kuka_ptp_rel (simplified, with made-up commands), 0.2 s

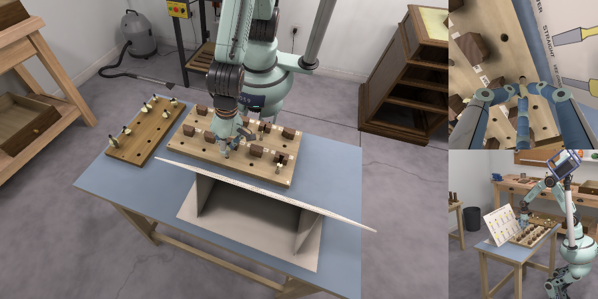R joints -4 19 110 0 39 56, 436 36 55, 1 1 -100, 62 -79 0, 14, tips 0 -14 147, 13 8 146, -14 7 147. Torso joints 215. Base. Camera 845 191 612, -57 -23 -79, -36 93 -1

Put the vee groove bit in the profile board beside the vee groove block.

PTP_REL {A1 0.01, A2 0.49, A3 0.09, A4 0.00, A5 -0.59, A6 0.00}
GRIP(0.6)
